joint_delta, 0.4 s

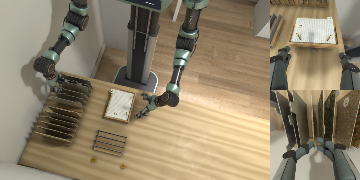R joints 14 11 83 10 -100 -7, 485 -313 173, -4 -1 -100, 99 9 -4, 8, tips 0 -13 146, 12 12 147, -12 12 147. L joints -1 7 77 47 -76 -7, 404 148 81, 6 -61 -79, -100 -9 0, 126, tips 0 75 145, 12 -74 147, -12 -74 147. Torso joints 945. Base. Camera 854 205 1245, -42 -9 -90, -32 95 5

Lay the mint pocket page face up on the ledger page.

R495502473506532496499t500501500i500500500m500500500 B500500500
